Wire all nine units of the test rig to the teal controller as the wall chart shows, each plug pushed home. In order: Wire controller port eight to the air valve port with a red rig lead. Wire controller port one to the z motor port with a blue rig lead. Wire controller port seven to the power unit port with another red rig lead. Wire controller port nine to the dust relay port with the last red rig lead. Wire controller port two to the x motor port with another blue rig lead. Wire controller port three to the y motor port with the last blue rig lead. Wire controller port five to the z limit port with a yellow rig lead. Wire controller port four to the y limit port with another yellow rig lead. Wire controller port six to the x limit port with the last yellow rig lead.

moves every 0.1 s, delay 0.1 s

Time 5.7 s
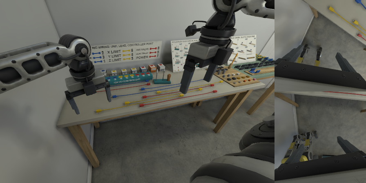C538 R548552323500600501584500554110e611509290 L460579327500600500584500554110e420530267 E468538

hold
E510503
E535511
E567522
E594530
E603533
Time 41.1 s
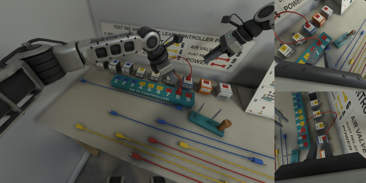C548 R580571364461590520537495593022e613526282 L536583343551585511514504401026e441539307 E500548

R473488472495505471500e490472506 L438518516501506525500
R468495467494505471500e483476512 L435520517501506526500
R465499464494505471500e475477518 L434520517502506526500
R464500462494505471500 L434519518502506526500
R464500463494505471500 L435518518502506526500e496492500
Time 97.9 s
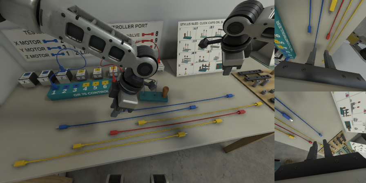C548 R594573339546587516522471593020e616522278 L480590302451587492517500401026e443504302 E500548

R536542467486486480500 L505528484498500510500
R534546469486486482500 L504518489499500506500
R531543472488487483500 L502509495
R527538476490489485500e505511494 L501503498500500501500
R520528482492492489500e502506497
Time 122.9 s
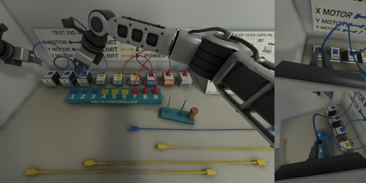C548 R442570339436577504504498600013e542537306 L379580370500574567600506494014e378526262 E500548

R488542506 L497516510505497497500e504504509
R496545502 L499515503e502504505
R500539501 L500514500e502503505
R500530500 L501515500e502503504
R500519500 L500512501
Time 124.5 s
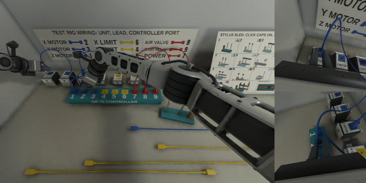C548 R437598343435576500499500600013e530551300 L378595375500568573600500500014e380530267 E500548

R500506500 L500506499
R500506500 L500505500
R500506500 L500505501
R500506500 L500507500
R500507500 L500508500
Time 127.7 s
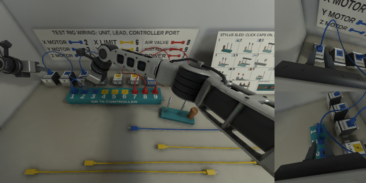C548 R442593342435576500500500600026e537551302 L378589367500569573600500500026e377529260 E500548

R515451489e526474510 L515457477496504503500
R522456488500500499500 L527465474493507507500
R535468489500500497500 L540478470489511510500
R547480489500500496500 L550488466487513512500
R557491490499499495500 L555495463485515513500e502490504
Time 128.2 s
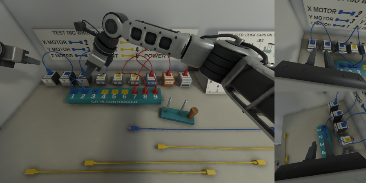C548 R456570336438578501500499600026e553539307 L392571353500577563599511487026e374527248 E500548

R563498490499499494500 L556497462484516514500
R565501490499500493500e553494491 L556499462484516514500
R565502490499500492500 L557501461484515514500
R566502489499499492500 L557501461484516514500
R566503490500499493500 L556501461484516514500e523471539
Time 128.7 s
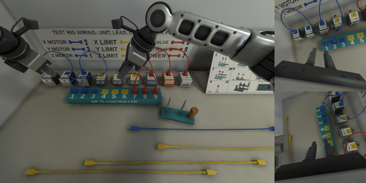C548 R490569330448585501500499600026e581536304 L422569332493591541585527455026e376520255 E500548

R566503490500499493500 L556503461484515514500e530468544
R566502490499500492500 L555506461484515514500e538469547
R566502490499500492500 L552514463485515513500
R566502490500499492500 L548522466486514512500
R566502489500499492500 L545532469487513511500
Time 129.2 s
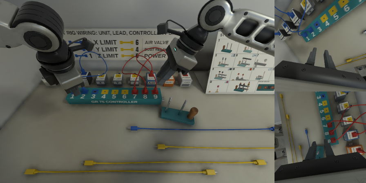C548 R525570324459591501500499600026e606535290 L451573312476595519561530426026e394505278 E500548

R566501490499500493500e531494463 L542540471488512511500
R566502490499500493500e528493461 L540545471488511510500
R566502490500500492500 L539545472488511509500
R566501489500499492500 L535541475490510508500e562527524
R565501490499499492500 L530536479492509507500
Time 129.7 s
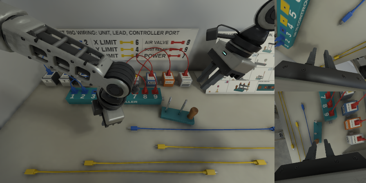C548 R561570319472596501500499600026e623532269 L473595297460592505538521410026e427512302 E500548

R563503490499500492500 L523526484494506505500
R560508491500500491500 L515517490496504503500
R552519492500500489500 L507508495498502501500
R542531494500500486500
R531545496500500483500 L500500501500500500500
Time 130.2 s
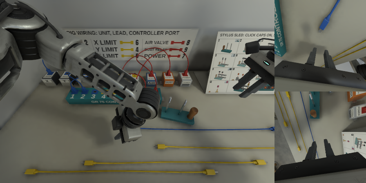C548 R592576314489599500500500600026e630532251 L482606291454589501528516405026e446522307 E500548

R522554497500500482500 L500500501
R516555498500500482500
R512549499500500484500
R508535499500500488500
R505522499501500493500
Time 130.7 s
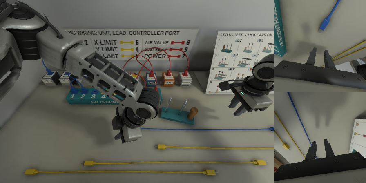C548 R603604312521598500499500600026e629537253 L482606291453589501528516405026e447522307 E500548

R502511500501500496500
hold
R500500500
hold
L500499500
R500495500e500492501 L500495500e500494500
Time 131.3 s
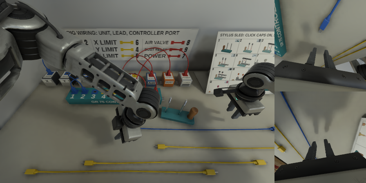C548 R604607312525597501499499600026e629538253 L482606291453589501528516405026e447522307 E500548

R500487500e500484501 L500488500e500487500
R500479500e500480500 L500480500e500480500
R500475500e500478500 L500475500e499476500
R500474500e500476500 L500473500e499475500
R500475500e500476500 L500475499e499476500
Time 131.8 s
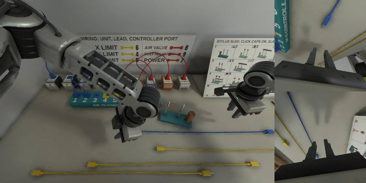C548 R604606312525597501499499600026e629539253 L482605291454589501528516405026e446523307 E500548

R500479500e500478500 L500479499e500479500
R500486500e500481501 L500486500e502483500
Re500490501 Le501492501
hold
hold
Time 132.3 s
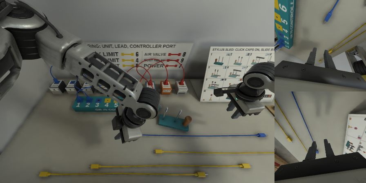C548 R604607312525597501500499600026e629538254 L482606291454589501528516405026e447522307 E500548

hold
hold
R507502497500500497500 L506503501498502501500
R515505494500500493500 L514508503496504503500
R527510490499500488500 L524514505494506506500
R538514487499500482500 L531519506492508507500
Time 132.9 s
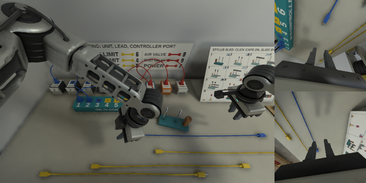C548 R607608311530596501499499600026e629538253 L485608291452588500525514404026e450524307 E500548

R548518484500500477500 L535521507491509508500
R552519481500500475500 L534521507491509508500
R549516482500500476500 L527516505494508506500
R541513485500500479500 L518510503496505503500
R529510489500500485500 L508505502498503501500
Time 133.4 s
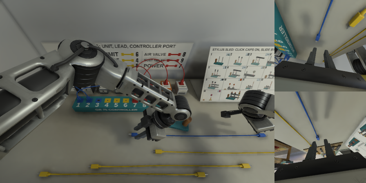C548 R632617303565576500500500600026e630540250 L501618295440580495509501400026e472538302 E500548

R518506493500500490500 L502502501500501500500
R509503497
hold
hold
hold
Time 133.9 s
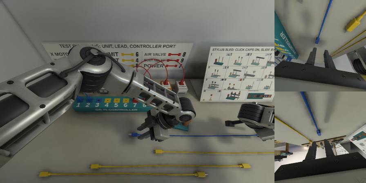C548 R641620299576565500500500600026e629542250 L504619295439579496507500400026e475540301 E500548

R503504499
R506509499
R510516499500500499500
R513521500501500499500
R512521500
R510517500
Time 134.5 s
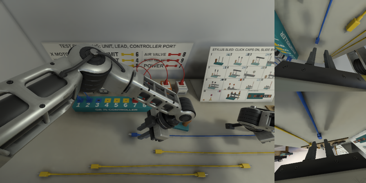C548 R645627299577564500500500600026e629544251 L504619295439579496507500400026e475540301 E500548

R507511499
R503507500
hold
R500502500500500501474
hold
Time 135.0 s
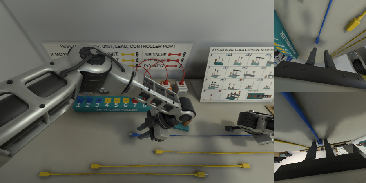C548 R648632299577564500500500600026e628546253 L504619295439579496507500400026e475540301 E500548

hold
R500502501500500500500
hold
hold
R500497500501500501500
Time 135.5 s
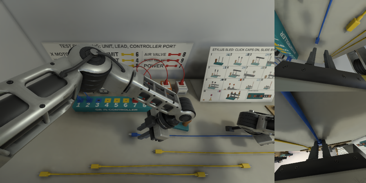C548 R648632299577564500500500600013e628546253 L504619295439579496507500400026e475540301 E500548

R499491500503500501500
R498485499508501501500
R497484498514502502500
R497487500521503503500
R497490501526503503500
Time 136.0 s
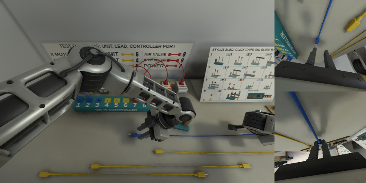C548 R647627298576565507502488599013e630542247 L504619295439579496507500400026e475540301 E500548

R497492501529503504500
R497494500530504504500
R498494501531504505500
R498493501531504505500
R498492501531504504500
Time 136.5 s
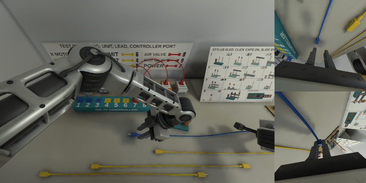C548 R646622299572559536510439578013e632537238 L504619295439579496507500400026e475540301 E500548

R497492500531504504500
R498492500531504505500
R498492500530504505500
R498491500529504504500
R498492500526504503500
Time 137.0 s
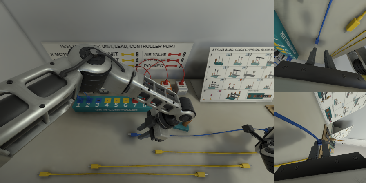C548 R645618299571537560521407531013e632537237 L504619295439579496507500400026e475540301 E500548

R499495499519503503500
R500497499512502502500
R500498500506501501500
R500499500502500500500
hold
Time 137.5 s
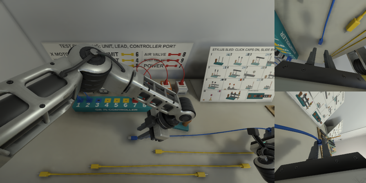C548 R644615299573520565526404500013e631542240 L504619295439579496507500400026e475540301 E500548

hold
L498505500500501500500
L495512500e496512500
L491519500500502500500e492521500
L488523500500503500500
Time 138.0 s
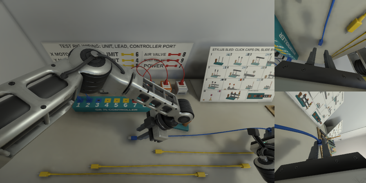C548 R644615299573520566526403500013e631542240 L502623295439579496506500400026e473545301 E500548

L489523500e492519499
L491519500500502500500e493520498
L494513500e495515498
L497508500e498506499
hold
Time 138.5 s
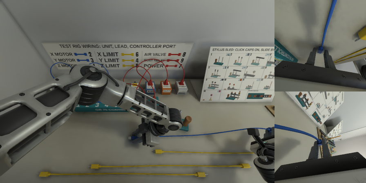C548 R644615299573520566526403500013e631542240 L497633295438579498502500400026e470553300 E500548

hold
hold
L499502500500500500474
hold
hold
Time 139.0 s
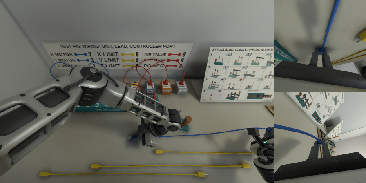C548 R644615299573520566526403500013e631542240 L497633295438579499502500400014e470552300 E500548

hold
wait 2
L501496500
R499499501 L501488500
R496495503 L500475498
R491490506 L497464495
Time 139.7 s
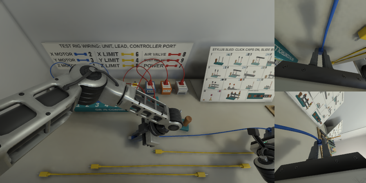C548 R644615299573520566526403500013e631542239 L498630295438579499502500400014e469551301 E500548

R483482512 L490455491
R476475516 L484448488e484460510
R471470519e500498500 L479444485e484446508
R468468521e499500506 L475443482e483439502
R467467522 L473442481e481436497
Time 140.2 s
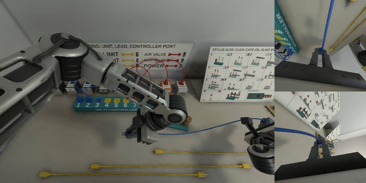C548 R634604306573520565526404500013e631540239 L491605290439579499502501400014e461532306 E500548

R467465524 L473442482e478441492
R467467522 L474442482e476443486
R467466522 L474442481e473446482
R467466523 L474442481e471446475
R466467523 L474443483e466454472
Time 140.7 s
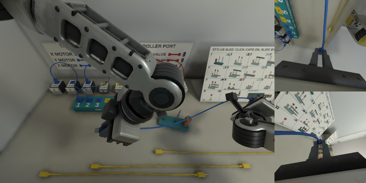C548 R615586317573520565526404500013e630543247 L477574280439579499502501400014e448500300 E500548

R463471522499498501500 L473450490501498499500e461461469
R459475522497496503500 L473459499503496498500e457469468
R452483522495492505500 L472475515506493494500
R444491521492489508500 L472491530509491491500
R437498521490486510500 L471503544511488489500
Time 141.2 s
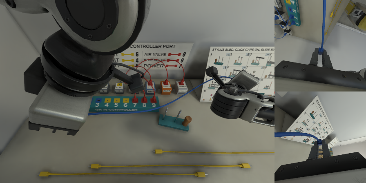C548 R593571330568526569530405507013e623548266 L462550278443582500508506400014e425482285 E500548

R434502520489485512500 L471511553514487487500
R433504519488484513500e470505535 L471515556515486486500
R432503518488483513500e469502532 L471515557515486486500
R431503518488483513500e468503529 L471514558515487486500
R431503518487483513500e466503527 L471513558516487486500
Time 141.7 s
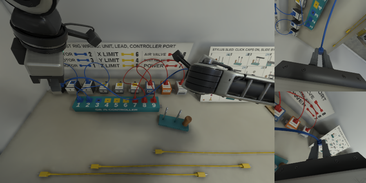C548 R558572340538554575544418537013e607552285 L446555305463593509535523409014e399495277 E500548

R432502517487483513500 L471514558516486486500
R432502516488483513500 L471514558515486486500
R432502516488484513500 L471513558515486487500
R432502515488484513500 L470513558516486486500
R432504511488483514500 L471514554516486485500e491517495
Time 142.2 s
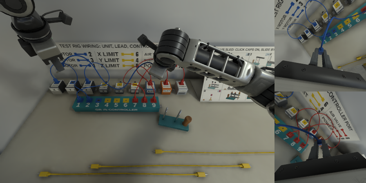C548 R520573349501576565544441568013e587554298 L430563336483594528564532430014e387509271 E500548

R434506506488483514500 L472516548517485485500e492517495
R436510499488483514500 L475518541518484484500e491519493
R437513493487483514500 L476520535518484483500e490519490
R438514489487483514500 L477522531519484483500
R439515487487483514500 L477523529519483483500
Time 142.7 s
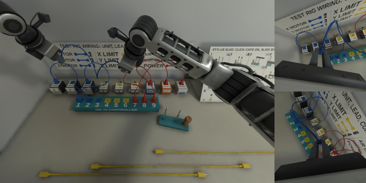C548 R484577350463584539529471591013e566557303 L415572360498585553589526462014e382519268 E500548

R442518487488484513500 L477524527518483483500
R446521488489485512500 L479525524517485484500
R457530490491488510500 L484532519514488487500
R470540493493491507500 L489539514510491490500
R484549497496495504500 L495545508506495494500
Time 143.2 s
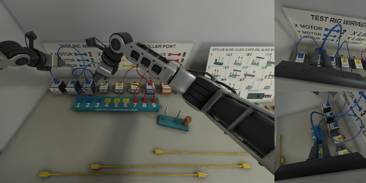C548 R453588343438578505504496600013e545562300 L403586373500565576600506495014e380529266 E500548

R494552499499499502500 L499546504
R500546500 L501541501
R502535500 L502533500
R501523500 L502522500
R500514500 L501513500
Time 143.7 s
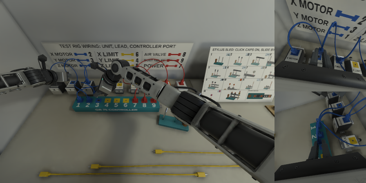C548 R449611342434575500500500600013e539570294 L402608375500561580600501500014e383541270 E500548

hold
hold
R501500500 L501500500
hold
hold
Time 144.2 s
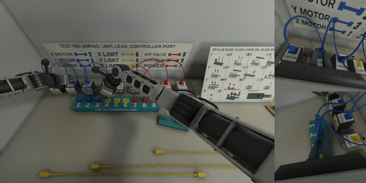C548 R449615342434575500500500600013e538571294 L402611375500561580600501500014e383544270 E500548

R501502501 L500502500500500499500
R503504502500500499500 L499504500
R502505501 L499505500
R501505501 L500505500
R500506500 L500505500
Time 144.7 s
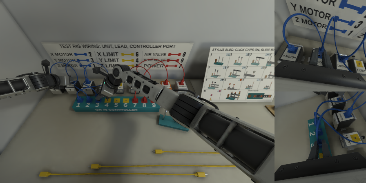C548 R450616343435576500500500600013e538571293 L402613375501561580600500500014e384544271 E500548

R500505500 L500506500
R500505500 L500506500e502501503
R500507500 L500506500
R500510500 L500508500
R500512500 L501509500
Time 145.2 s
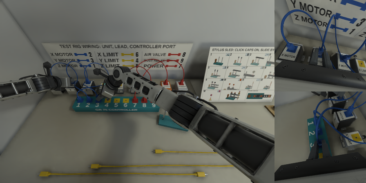C548 R450618343434575500500500600013e537571293 L401615375500560580600500500014e384546272 E500548

R500515500 L501511500
R499501501500500499500 L500500501
L500500501499500500500
hold
R500501499
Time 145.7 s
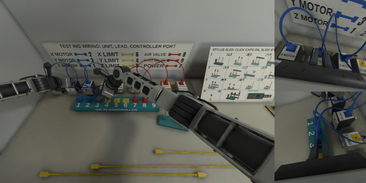C548 R450618343435576500500499600013e538571293 L402616375500560580600500500014e384546271 E500548

hold
R501500500
L500500500
R501500500499500499500 L500502499499500499500
L500504499
L501506499
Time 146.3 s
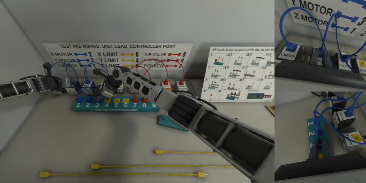C548 R449618343435576500500500600013e537571293 L402616375501561580600499500014e384546271 E500548

R501501500 L501508499
L501511499
L501513499
L501515499
L501516499498500500500
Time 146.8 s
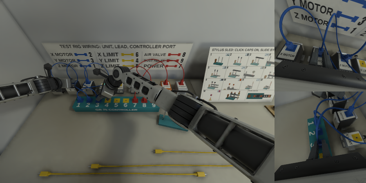C548 R449618343435576500500500600013e537571293 L401617375500560580600499500014e384548272 E500548

hold
hold
R501501502
hold
R501501502
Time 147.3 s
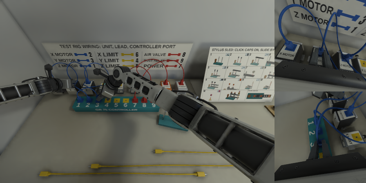C548 R450618343435576500500500600013e537571294 L401618375500559581600500500014e385549272 E500548

hold
hold
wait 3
R498502502
hold
R499502502
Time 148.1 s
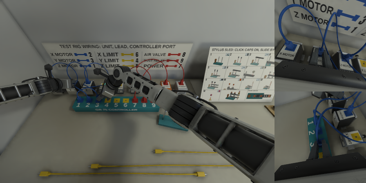C548 R450618343435576500500500600013e537571294 L401618375500559581600500500014e385549272 E500548

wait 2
R499503502
R499505502
R499507502
R499510502
R499512502
R499515502
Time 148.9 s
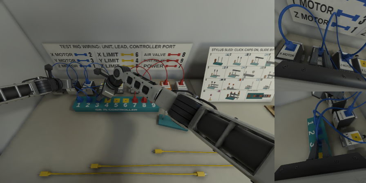C548 R450618344435576499500500600013e536571294 L401618376500559581600500500014e385549272 E500548

R499517502
R499502502500500499500 L499503502500500500500
hold
hold
hold
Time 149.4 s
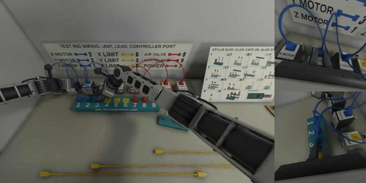C548 R450618344435576500499500600013e537571293 L402617375500559581600500500014e385548271 E500548

hold
hold
R499503499500500499500
R499504499
hold
R500505499
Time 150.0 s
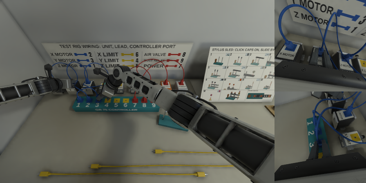C548 R450618344435576500500499600013e537571294 L401618375500559581600500500014e384548271 E500548

R499505500
hold
R500505499
hold
hold
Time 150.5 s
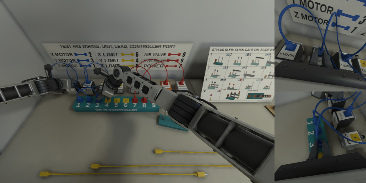C548 R450618344435576500500499600013e537571293 L401618375500559581600500500014e385549271 E500548

R499505498
hold
R498505499
hold
hold
R498504500
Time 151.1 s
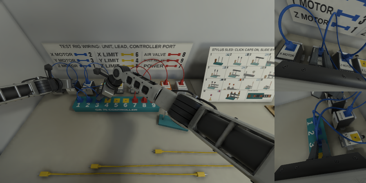C548 R450618344435576500500499600013e537571294 L401618375500559581600500500014e384549271 E500548

R498504501
hold
R500504501
hold
R501504500
